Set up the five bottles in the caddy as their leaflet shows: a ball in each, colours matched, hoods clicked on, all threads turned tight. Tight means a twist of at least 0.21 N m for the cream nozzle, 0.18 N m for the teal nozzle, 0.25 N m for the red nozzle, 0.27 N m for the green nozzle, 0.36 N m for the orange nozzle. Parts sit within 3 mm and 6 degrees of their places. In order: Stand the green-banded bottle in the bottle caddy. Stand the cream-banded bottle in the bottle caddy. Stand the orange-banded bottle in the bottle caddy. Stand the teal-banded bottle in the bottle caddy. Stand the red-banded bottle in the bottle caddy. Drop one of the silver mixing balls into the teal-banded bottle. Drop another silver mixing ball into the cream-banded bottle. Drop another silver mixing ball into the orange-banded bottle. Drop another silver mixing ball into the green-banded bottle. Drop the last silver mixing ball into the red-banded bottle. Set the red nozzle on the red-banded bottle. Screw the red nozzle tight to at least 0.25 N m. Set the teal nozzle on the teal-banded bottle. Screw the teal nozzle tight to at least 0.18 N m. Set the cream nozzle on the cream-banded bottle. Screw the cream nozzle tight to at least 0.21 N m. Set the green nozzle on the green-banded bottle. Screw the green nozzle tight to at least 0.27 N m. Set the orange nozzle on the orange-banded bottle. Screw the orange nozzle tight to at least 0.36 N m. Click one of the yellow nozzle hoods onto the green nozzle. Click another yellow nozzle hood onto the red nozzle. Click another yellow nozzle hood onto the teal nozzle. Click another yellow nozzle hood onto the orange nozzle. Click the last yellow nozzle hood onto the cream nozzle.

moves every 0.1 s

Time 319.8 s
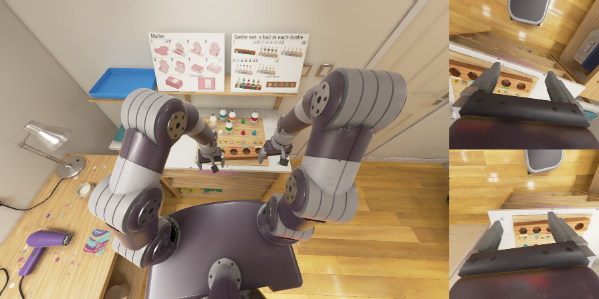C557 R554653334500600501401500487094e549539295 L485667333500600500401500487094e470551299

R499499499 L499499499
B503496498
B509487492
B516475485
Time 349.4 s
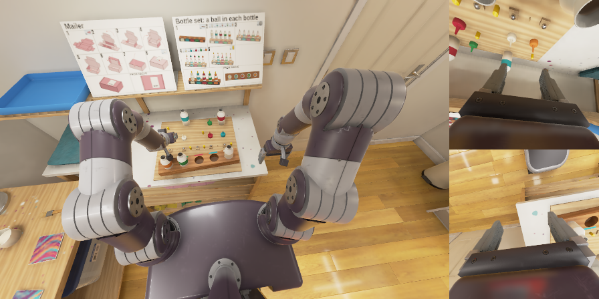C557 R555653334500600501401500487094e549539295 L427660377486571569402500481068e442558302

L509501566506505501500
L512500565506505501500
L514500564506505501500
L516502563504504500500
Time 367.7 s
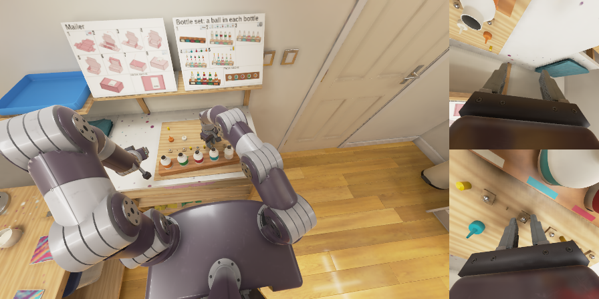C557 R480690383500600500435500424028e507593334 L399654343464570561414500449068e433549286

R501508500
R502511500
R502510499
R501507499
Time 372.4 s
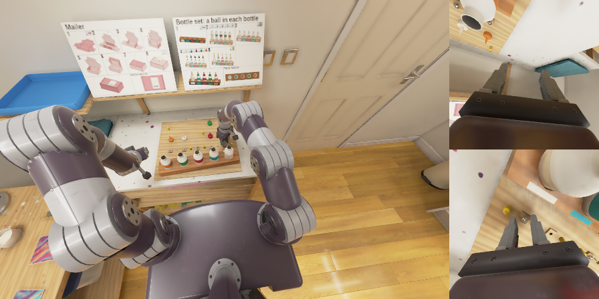C557 R501691386500600499436499423028e519588337 L398654343464570561414500449068e433549286

hold
hold
hold
R500505500
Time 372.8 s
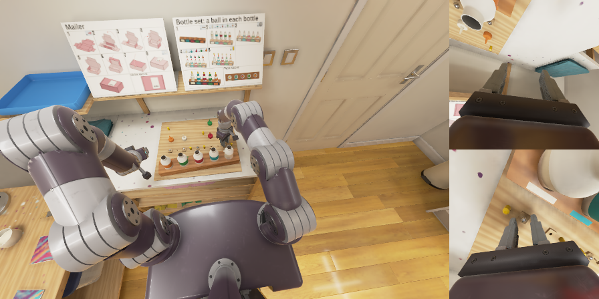C557 R501691386500600500436500423028e519588337 L398654343464570561414500449068e433549286

R500510501501501500500
R500511501
R500508499500500500500
R501504499
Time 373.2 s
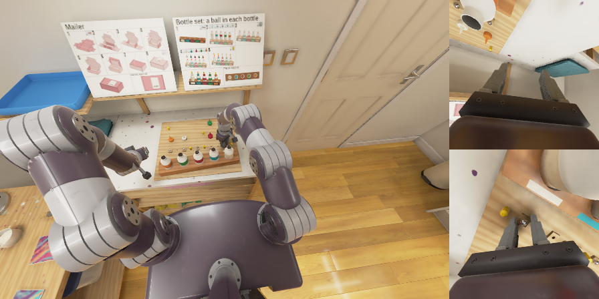C557 R501696386500600500436500423028e519592338 L399654343464570561414500449068e433549286

hold
R501499499
hold
R500499499500500500480
hold
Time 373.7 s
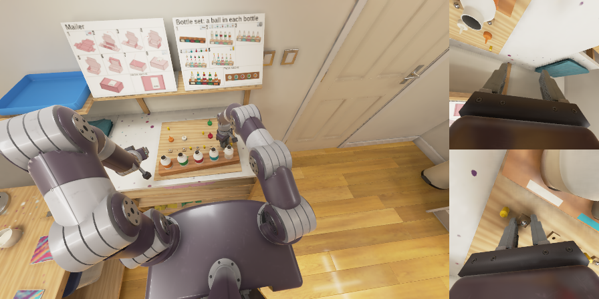C557 R501696386500600500436500423028e519592338 L398654343464570561414500449068e433549286

R501499499
hold
hold
hold
R501497499
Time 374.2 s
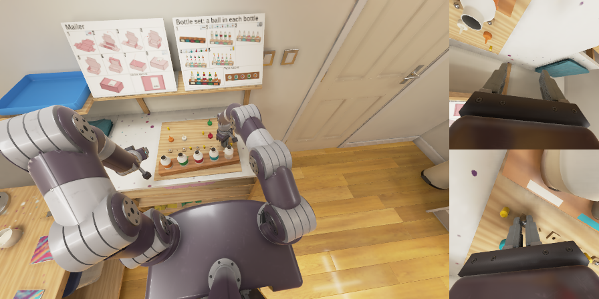C557 R501696386500600500436500423012e519592338 L398654343464570561414500449068e433549286

R501487499
R500474498
R500456495
R500443490500499500500
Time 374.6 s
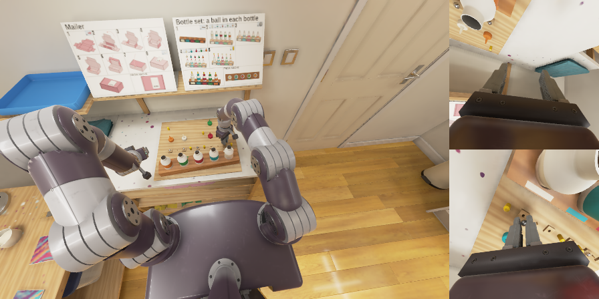C557 R501685385500600501436500423012e520583335 L398654343464570561414500449068e433549285

R499440480500498500500
R501446469499497500500
R508462459
R515481455
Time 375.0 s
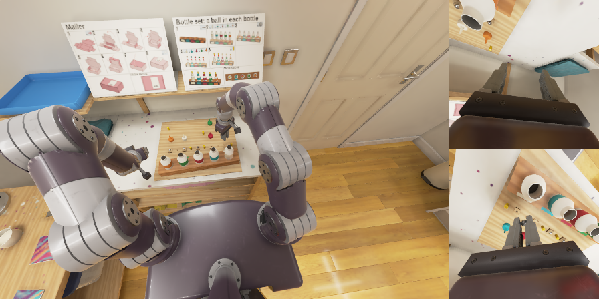C557 R502663373499600502438501421012e523562323 L399654343464570561414500449068e433549286

R516497463
R513506477
R507506489
hold
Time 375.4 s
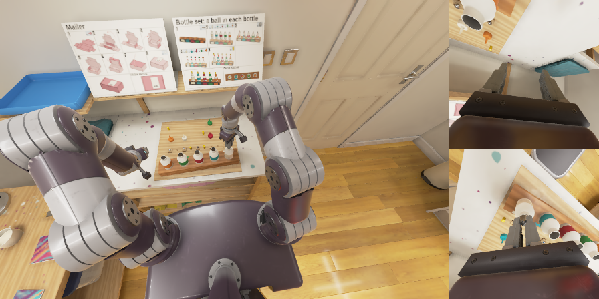C557 R507664362500600500438500421012e525557318 L398654344464570561414500449068e433550286

hold
hold
hold
hold
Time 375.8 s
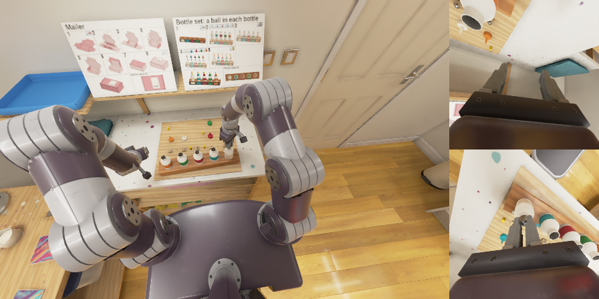C557 R507664362500600500438500421012e525557318 L398654344464570561414500449068e433549286

hold
R501500499500501500516 L501499500500500500460
hold
hold
